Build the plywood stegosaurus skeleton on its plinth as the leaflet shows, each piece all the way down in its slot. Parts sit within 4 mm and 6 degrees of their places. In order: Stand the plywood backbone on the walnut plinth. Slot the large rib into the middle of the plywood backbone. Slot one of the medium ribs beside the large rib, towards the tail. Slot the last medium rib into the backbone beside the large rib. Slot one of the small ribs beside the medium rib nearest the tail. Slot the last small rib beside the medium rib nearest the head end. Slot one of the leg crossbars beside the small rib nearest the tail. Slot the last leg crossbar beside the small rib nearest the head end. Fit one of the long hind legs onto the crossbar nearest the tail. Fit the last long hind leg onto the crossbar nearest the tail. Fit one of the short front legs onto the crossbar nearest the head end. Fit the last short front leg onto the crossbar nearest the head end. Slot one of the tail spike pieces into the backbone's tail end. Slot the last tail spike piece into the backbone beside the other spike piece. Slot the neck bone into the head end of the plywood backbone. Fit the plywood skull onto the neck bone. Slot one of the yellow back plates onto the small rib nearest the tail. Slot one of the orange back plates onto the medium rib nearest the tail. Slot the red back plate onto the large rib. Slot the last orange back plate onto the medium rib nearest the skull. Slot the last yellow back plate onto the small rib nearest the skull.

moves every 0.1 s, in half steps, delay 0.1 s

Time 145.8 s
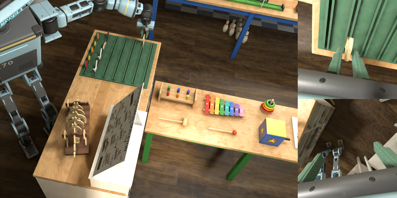C554 R330799415501600499421500439110e259742446 L526864645501600498401501517020e451794638

hold
hold
hold
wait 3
L500484500
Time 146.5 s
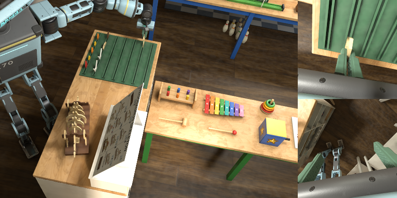C554 R330799415501600499421500439110e259742446 L527864645501600498401501517005e451794637

L498468498
L494464489
L486468473500498500500
L470474449500496500500e466500533
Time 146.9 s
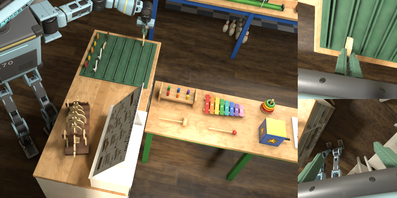C554 R330799415500600499421500439110e259742446 L525857642501600498401502516005e448793641

L457476424500496500500e460500536
L449478411500496500500e465500531
L448480409500494502500e475500520
L448482407498494502500e486498512
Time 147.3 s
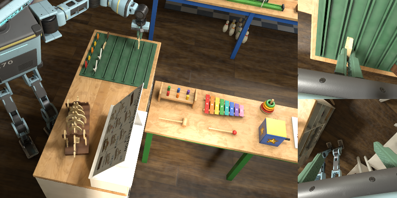C554 R330799415501600499421500439110e259741446 L515852624502600499401502513005e441793647

L446484406500496502500e489500508
L448480407498496502500
L448482407500494502500
L448482407500494502500
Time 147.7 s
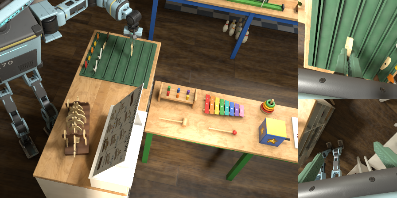C554 R330799415500600499421500439110e259742446 L503848604501600499400502509005e439793648

L448482407500496502500
L448482407498496502500
L448482407498496500500e526504478
L448482409500494500500e533506471
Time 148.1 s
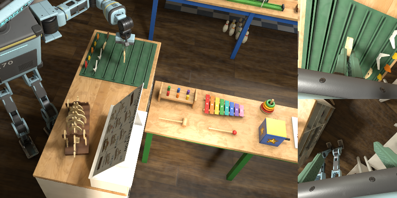C554 R330799415500600499421500439110e259742446 L492844584501600499400502505005e444792645

L448480409e538502464
L450480409500496502500
L450484409500494502500
L450482409
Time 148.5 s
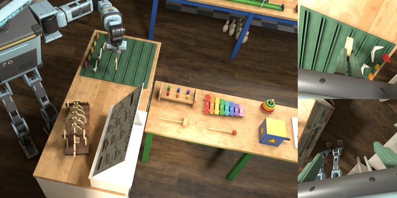C554 R330799415500600499421500439110e259741446 L481839564501600499400501501005e453792635

L448482409500496500500
L448480409500494500500
L450480409500494500500
L450480409500496502500
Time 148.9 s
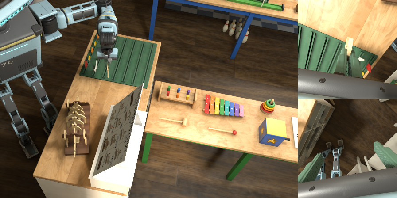C554 R330799415500600499421500439110e259741446 L469835544501600500400501498005e463791619

L448482409500496502500
L448482407498494500500e531484404
L450482409
L450480409500496500500
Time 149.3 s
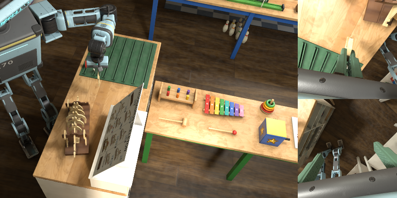C554 R330799415500600499421500439110e259742446 L458831523501600500400501494005e470788598

L450480409500494500500
L453484416
L459490425500496500500
L468504444e496490439
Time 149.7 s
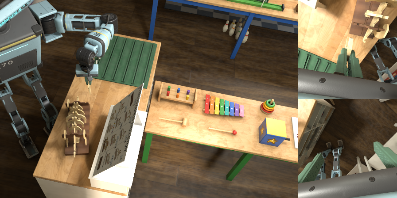C554 R330799414500600499421500439110e259742446 L448828505500600501400501491005e471786576

L479522464498498500500
L491548482
L497572495
L500576502
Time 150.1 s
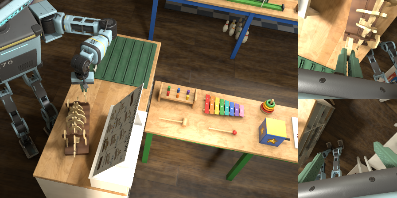C554 R330799415500600499421500439110e259741446 L445837500501600500401501490005e471789571

L500570502
L500554502
L500536500500500502500
L500516500
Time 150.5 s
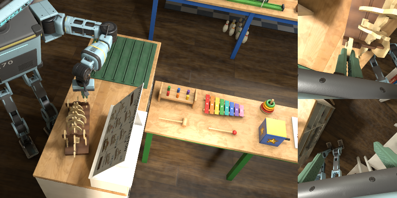C554 R330799415501600499421500439110e259741446 L445849500500600500401500489005e471794572

hold
hold
L500504500
L500510500
L500516500
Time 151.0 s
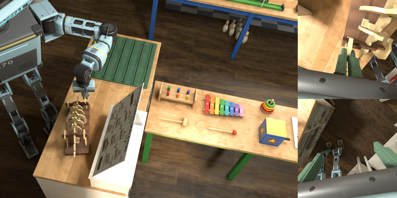C554 R330799415501600499421500439110e259741446 L445851500500600500401500489005e471795572

L500520500
L500522500
L500522500e500502500
L500522500
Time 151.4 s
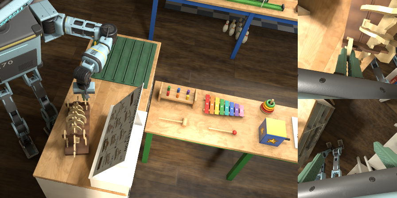C554 R330799415501600499421500439110e259741446 L445855500500600500401500489005e471797572

L500520500
L500514500
L500504498
hold
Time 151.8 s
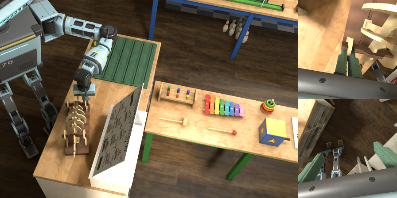C554 R330799415501600499421500439110e259741446 L445859500500600500401500489005e471798571

hold
hold
L500500500500500500517
hold
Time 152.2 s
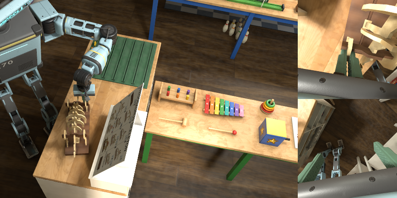C554 R330799415501600499421500439110e259741446 L445859499500600500401500489006e471798571

hold
hold
L500486500
L500466500
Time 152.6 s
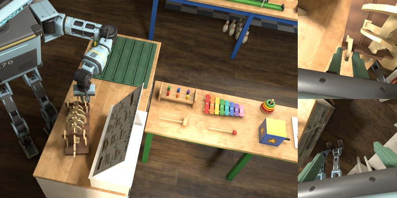C554 R330799415500600499421500439110e259741446 L445859500500600500401500489022e471797571

L500442498
L502424500
L500416500
L500418500e499460496
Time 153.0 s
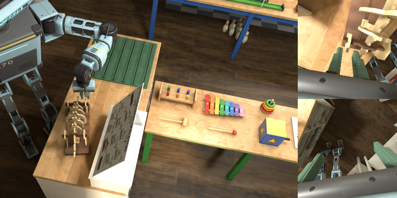C554 R330799415501600499421500439110e259741446 L445845500500600500401500489022e471792572

L500432498
L500450498
L500472500
L500488500
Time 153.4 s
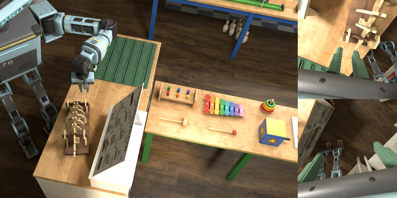C554 R330799415500600499421500439110e259742446 L445831499500600500401500490022e471786571

hold
hold
hold
B500498501
B503494504
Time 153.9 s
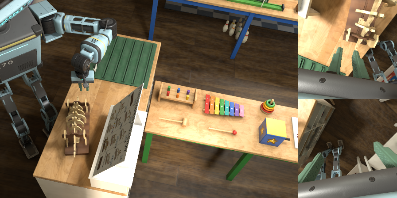C554 R330799415500600499421500439110e259742445 L445830499500600500401500490022e471786571

B507489509
B511483513
L501502496 B514477517
B516472520
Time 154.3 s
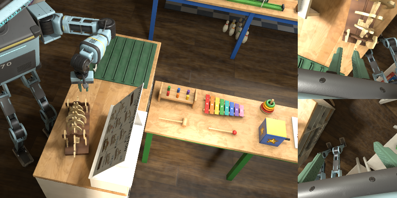C554 R332799409500600499423500436110e260741435 L444831497500600500401500487022e467786568

B518469522
B520467524
B521466525
B521466525
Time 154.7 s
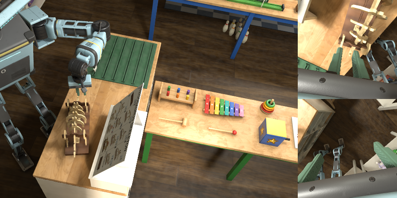C554 R336799394501600499428500431110e263741415 L442831490500600500402500480022e460786563

B520467525
B519469524
B518471521
B515475518
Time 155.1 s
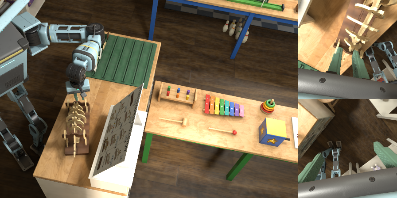C554 R342799379501600499433500426110e267741395 L440831482500600500404500472022e453786557

B512480515
B509485511
B505491507
hold
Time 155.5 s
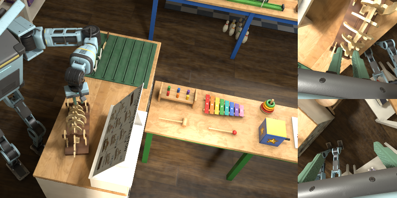C554 R346799370501600500436500423110e270742385 L440831478500600500405500469022e450786553

hold
hold
hold
hold
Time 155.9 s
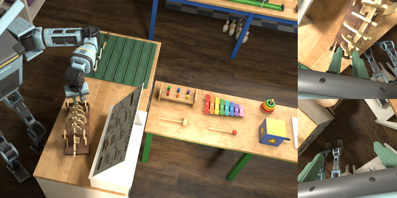C554 R346799371501600499436500423110e270741385 L440831478500600500405500468022e450786554

hold
hold
L500498502
L500488500
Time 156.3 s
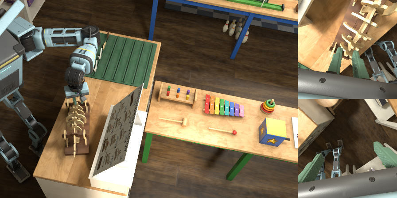C554 R346799370501600499436500423110e270742385 L440831478500600500405500468022e450786554

L502478502
L501484518500502500500
L502498539500506500500
L506516562500510500500
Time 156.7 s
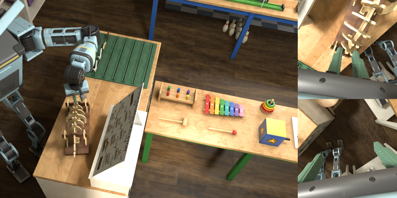C554 R346799370501600499436500423110e270742385 L440828481500600500405500469022e449785558

L508528580500512500500
L508534592500512502500
L507534596500512502500
L509534597502514500500
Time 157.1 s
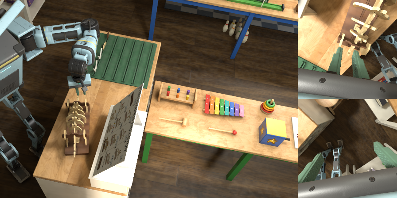C554 R346799370501600500436500423110e270742385 L442834499499600499402499478022e444790578

L509532599502514500500
L509532599500514500500
L507534598500514500500
L507534598500514500500
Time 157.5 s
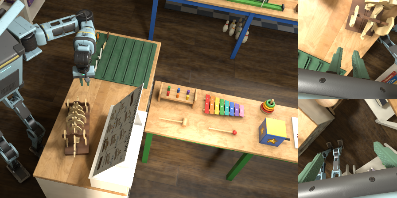C554 R346799370501600500436500423110e270742385 L444841520500600500401500489022e432792599

L509534599500514500500
L509534599502514500500
L509534599502514500500e421500564
L509532599500514500500e421502552
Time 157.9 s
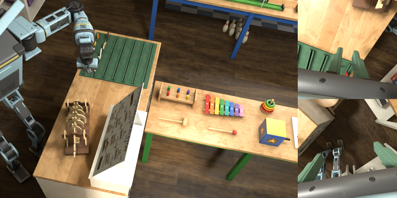C554 R346799370501600499436500423110e270742385 L446849542500600500400500499022e415792615

L509532597500514500500e422498546
L509534597500514500500e427494537
L507536594500512500500e435494528
L507534584500512500500e446494522
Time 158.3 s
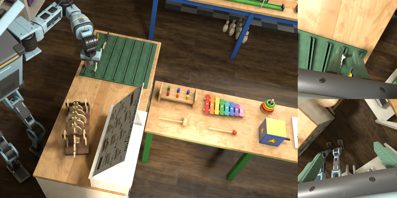C554 R346799370501600499436500423110e270742385 L448856564500600500400500510022e398791624

L505532570500510500500
L505532545500506500500
L502532525
L501530508
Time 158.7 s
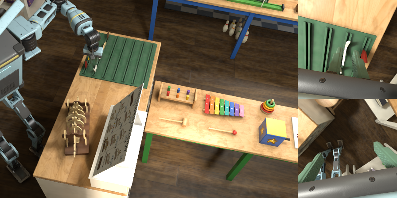C554 R346799370501600499436500423110e270741385 L449864577500600499401500516022e393790626

L500526502
L500516500
L500506500
hold
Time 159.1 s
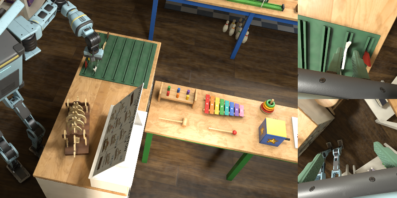C554 R346799370501600499436500423110e270741385 L449868577500600500401500516022e394790626

hold
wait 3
L502498498
hold
hold
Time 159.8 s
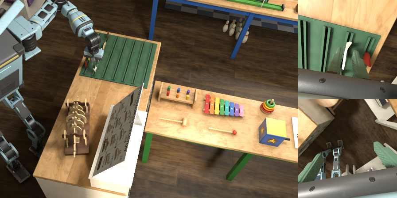C554 R346799370501600499436500423110e270741385 L449868577500600500401500516022e394790625

hold
L499512506500502498500
L498524510e493506503
L497534508
L499538504
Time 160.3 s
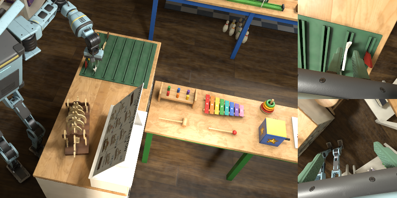C554 R346799370501600499436500423110e270742385 L449872579501600500401501517022e394790625

L500540502
L500540500
L498536500
L500528500
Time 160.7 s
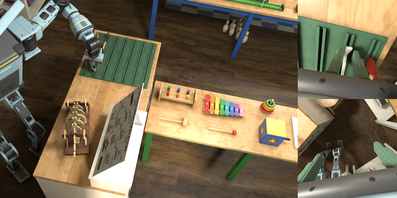C554 R346799370501600499436500423110e270742385 L449880579501600500401501516022e398791624

L500516500
hold
hold
L500498500500502500478
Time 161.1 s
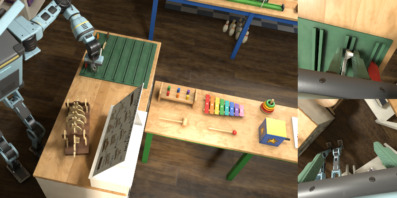C554 R346799370501600499436500423110e270742385 L449884579501600500401501517022e399791624

hold
hold
hold
hold
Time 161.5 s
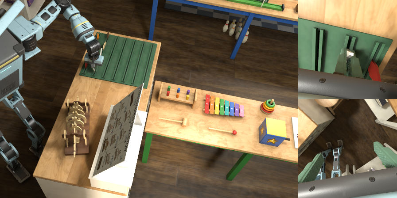C554 R346799370501600499436500423110e270742385 L449883579501600500402501517005e399791624

hold
L500484498
L501468496500498500500e483502507
L506462489500494500500
L514464474500490500500
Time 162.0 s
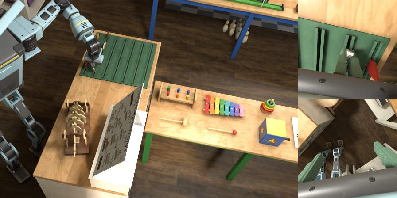C554 R346799370501600499436500423110e270742385 L449879578501600500401501516005e397791624

L525466445500482500500
L535468420500474500500
L537470407500470500500
L536470402500468500500
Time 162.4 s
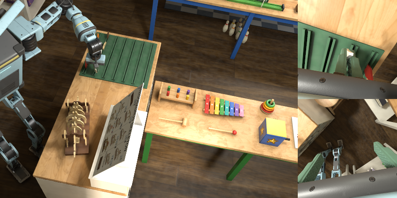C554 R346799370501600499436500423110e270742385 L455871565501600500400501501005e409792619

L534470400500466500500
L532470400500466498500
L528470399500466498500
L524470399500466500500
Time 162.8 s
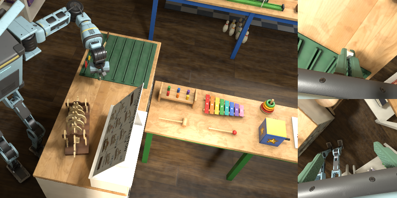C554 R346799370501600499436500423110e270742385 L462865543501600500403501475005e426794606

L518470400500466500500e567496423
L516470399500464500500
L514468397500464498500
L508470396500466500500
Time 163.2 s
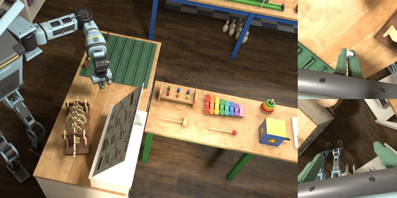C554 R346799370501600499436500423110e270742385 L466858520500600500413501450005e439793588

L504468397498466500500
L502468397498464498500
L496470396500464498500e531484408
L492470396500464500500e525482403
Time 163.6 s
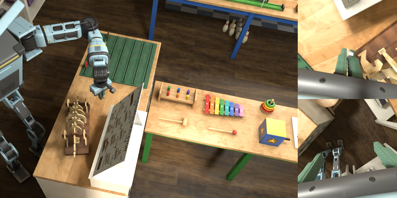C554 R346799370501600499436500423110e270741385 L467851498501600500429501429005e447791569

L490470397498464500500e519484404
L486472399498466500500
L482470398498466498500
L478470397500464498500
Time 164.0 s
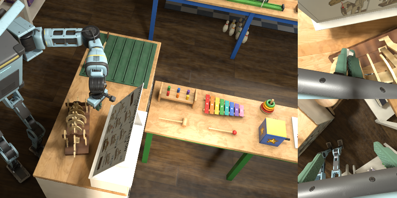C554 R346799370501600499436500423110e270742385 L464844475500600500451500413005e450788548

L473476399500464500500
L470480398498466500500e487484405
L465486399498466498500
L463488399498466498500
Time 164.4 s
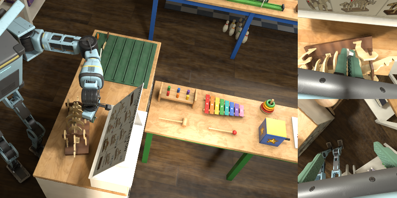C554 R347799370501600499436500423110e270742385 L458839452500600500476500403005e448785526

L459498400498466500500
L458508404498468500500
L462518419498472498500e462504421
L468522436498478498500
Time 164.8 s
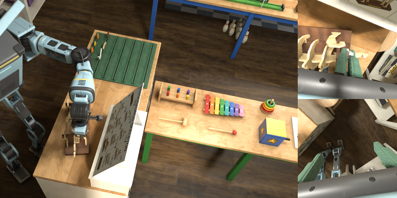C554 R346799370501600499436500423110e270742385 L449839431499600500501500400005e440786505

L480526460498486500500
L489532480500492500500
L497532491
L498530498
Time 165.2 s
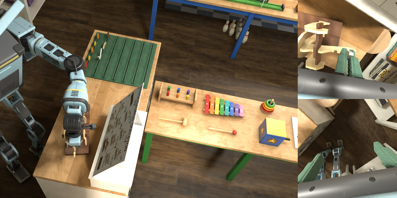C554 R346799370501600499436500423110e270742385 L445845423500600500511500401005e436789499

L500518502
hold
hold
L500500500
